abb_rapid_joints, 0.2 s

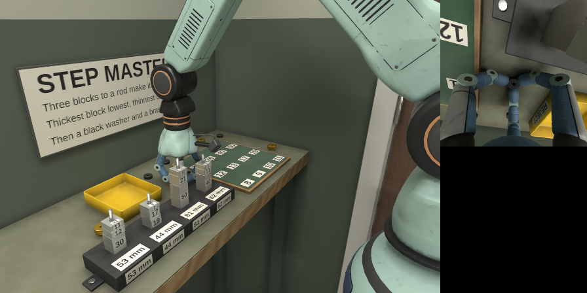R joints -2 29 107 -1 35 -73, 461 16 -10, 0 0 -100, 26 97 0, 18, tips 0 -18 133, 15 9 133, -14 8 133. Torso joints 271. Base. Camera 12 482 354, 54 -75 -38, -82 -58 -1
MoveAbsJ [-2.0,29.2,107.4,-0.5,35.4,-72.5], vmax, fine, tool0;
g_MoveTo 18.2;
Set_thumb [0.0,-17.7,133.0];
Set_index [15.1,8.6,133.1];
Set_middle [-14.0,8.2,133.1];
Set_torso [271.3];
Set_base [0.0,0.0,0.0];

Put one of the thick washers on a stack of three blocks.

MoveAbsJ [-2.0,29.3,107.3,-0.5,35.3,-72.5], vmax, fine, tool0;
g_MoveTo 2.2;
Set_thumb [0.0,-16.6,131.2];
Set_index [11.5,7.0,130.2];
Set_middle [-10.8,6.6,130.3];
Set_base [-0.1,0.2,0.0];
